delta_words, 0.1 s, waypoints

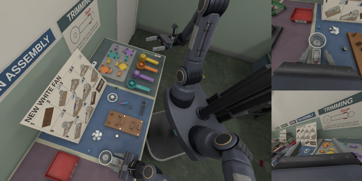R 160 523 627, -96 7 -27, -25 22 94, 110. L -17 739 -7, -70 68 21, 29 0 96, 50. Base. Camera 773, 11 87 48, 99 -12 0

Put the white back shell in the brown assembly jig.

R right 0 tipaway 0 L down 8 cw 1 tipright 1 B500501500
